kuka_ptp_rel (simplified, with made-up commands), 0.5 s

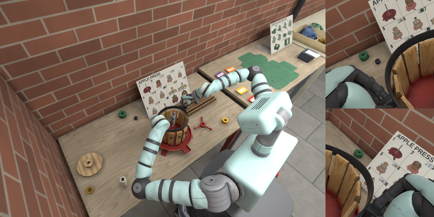R joints 97 66 -87 115 79 -59 99, 525 -106 216, -5 26 -96, 99 11 -2, 7, tips 13 23 105, 19 43 106, 4 43 105. L joints 58 48 -33 115 91 -110 108, 505 116 209, -16 -33 -93, -98 -6 19, 8, tips 13 -29 104, 17 -49 105, 3 -49 105. Torso joints 220. Base. Camera 79 527 1092, 46 -46 -76, -68 -73 3

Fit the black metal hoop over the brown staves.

R: PTP_REL {A1 -0.23, A2 1.61, A3 0.63, A4 7.85, A5 -8.52, A6 -6.47, A7 15.40}
R: GRIP(0.0)
L: PTP_REL {A1 -0.34, A2 0.76, A3 1.71, A4 3.61, A5 -4.38, A6 1.64, A7 -5.99}
L: GRIP(0.0)
L: SET_middle({middle_x 0.0, middle_y 1.3, middle_z 0.0})
